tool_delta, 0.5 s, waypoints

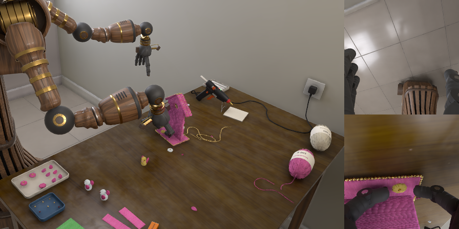R 33 802 1147, 19 92 34, -72 -11 69, 32, tips 0 -26 129, 23 100 131, 0 24 131, -23 102 129. L -92 800 1771, 0 100 0, 40 0 -92, 126, tips 0 76 145, 23 -74 147, 0 -74 147, -23 -74 147. Camera 814, 5 53 85, 100 -9 0

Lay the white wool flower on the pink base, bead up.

R503506467500500500501t500500500i500503497m500500500r500500500
